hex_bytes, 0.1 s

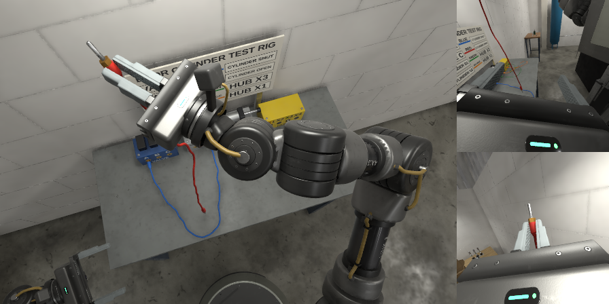R -156 338 244, -86 -13 49, 50 -1 87, 13. L -308 808 -20, 92 10 38, 34 31 -89, 110. Base. Camera 2052, -1 94 35, 100 1 0

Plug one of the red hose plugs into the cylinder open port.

800800800800800800FF0800800800800800800000800800800
